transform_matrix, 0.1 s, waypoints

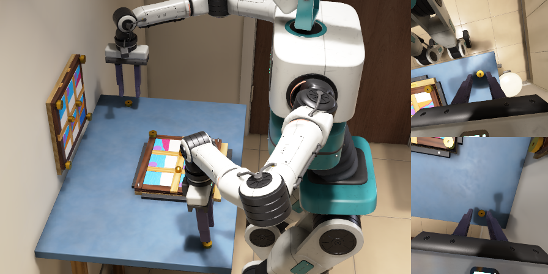R 586 -286 63, 0 0 -100, 100 0 0, 42. L 273 294 58, -11 1 -99, 7 100 0, 42. Base. Camera 174 1424 1207, 8 -79 -60, -99 -11 1
right matrix: -0.004 1.000 -0.003 0.586 1.000 0.004 -0.002 -0.286 -0.002 -0.003 -1.000 0.063; gripper: 0.042
left matrix: -0.992 0.068 -0.107 0.273 0.068 0.998 0.005 0.294 0.107 -0.002 -0.994 0.058; gripper: 0.042
base: 0.000 0.000 0.000

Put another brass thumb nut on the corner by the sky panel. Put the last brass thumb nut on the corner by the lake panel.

right matrix: -0.240 0.971 0.003 0.595 0.971 0.240 -0.005 -0.301 -0.006 0.001 -1.000 0.058
base: 0.000 0.000 0.001
